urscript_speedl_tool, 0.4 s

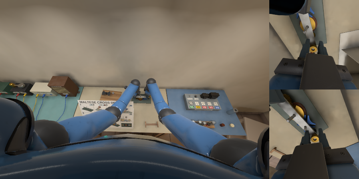R 133 874 452, 0 100 0, 48 0 88, 28. L 6 874 441, 0 100 0, -43 0 -90, 28. Base. Camera 941, 0 86 51, 100 0 0

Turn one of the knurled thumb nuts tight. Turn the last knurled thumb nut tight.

speedl(in_tool([-0.076, 0.006, 0.000, 0.00, 0.00, 0.00]), a=5) # right
rq_move(178) # right
speedl(in_tool([-0.074, 0.006, 0.001, 0.00, 0.00, 0.00]), a=5) # left
rq_move(180) # left
set_base([0.000, 0.000, 0.000])
